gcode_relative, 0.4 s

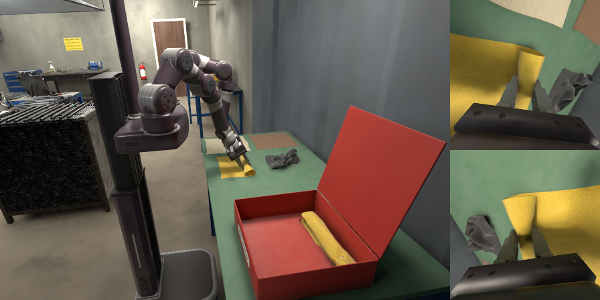R 424 74 27, 49 0 -87, -87 1 -49, 31. L 424 193 27, 50 -1 -87, 87 0 50, 31. Base. Camera 187 -1088 631, 10 91 -40, 99 -13 -4

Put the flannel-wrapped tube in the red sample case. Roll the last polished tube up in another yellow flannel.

T1 G91 G1 X0.2 Y-0.5 Z-0.3 A0.0 B0.0 C0.2 S21.0
T2 G91 G1 X-0.2 Y0.5 Z0.2 A0.0 B0.1 C0.0 S21.7
